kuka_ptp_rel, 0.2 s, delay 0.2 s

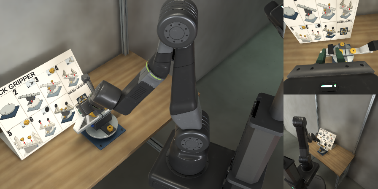R joints -18 18 129 -90 22 -60, 476 48 217, 60 -20 -78, -31 -95 0, 32. Torso joints 498. Base. Camera -84 702 1131, 31 -63 -71, -90 -44 0

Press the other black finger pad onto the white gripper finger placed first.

PTP_REL {A1 -1.60, A2 -1.46, A3 -0.82, A4 9.90, A5 0.54, A6 -8.71}
GRIP(72.3)
